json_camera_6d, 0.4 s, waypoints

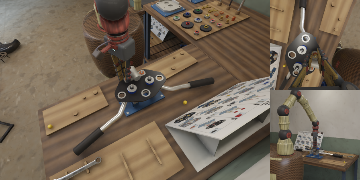R -39 -55 570, 6 57 82, -73 -53 42, 18. Camera 1422, -7 -57 -82
{"arm": {"position": [-0.039, -0.055, 0.570], "rotation": [-0.675, 0.629, -0.385, -0.735, -0.530, 0.424], "gripper": 0.018}}

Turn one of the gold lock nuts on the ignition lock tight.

{"arm": {"position": [-0.034, -0.054, 0.569], "rotation": [-0.215, 0.807, -0.550, -0.974, -0.139, 0.177], "gripper": 0.018}}
